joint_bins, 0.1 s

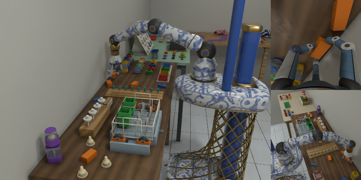R joints 8 63 -9 55 10 63 -15, 667 -132 45, 1 1 -100, 100 -3 1, 43, tips 0 -8 144, 35 19 146, -35 20 146. Torso joints 583. Base. Camera 109 1486 686, 23 -88 -41, -97 -24 -1

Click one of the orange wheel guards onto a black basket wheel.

124 112 131 152 125 119 119 51 128 128 128 128 128 128 128 128 128 128 128 128 128
